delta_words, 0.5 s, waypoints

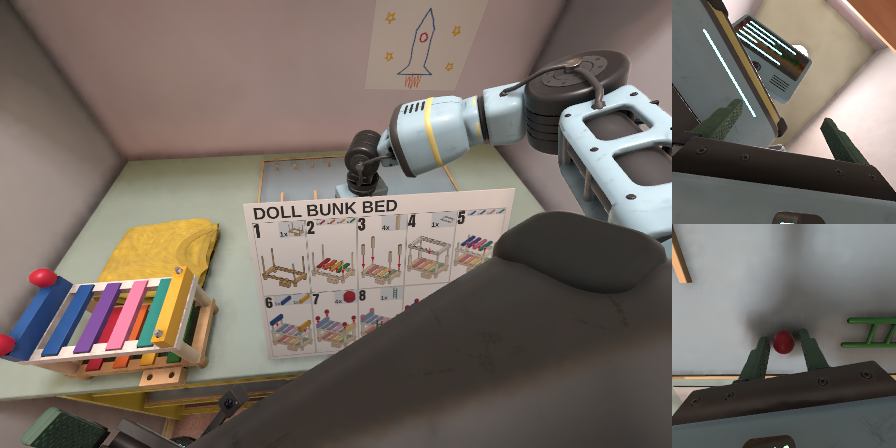R 58 526 450, 0 100 0, 95 0 32, 42. L -146 246 -9, 17 -98 10, -93 -13 35, 110. Base. Head -30 50. Camera 551, 0 77 64, 100 0 0

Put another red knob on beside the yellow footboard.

R down 1 close 40 L right 0 B500500500
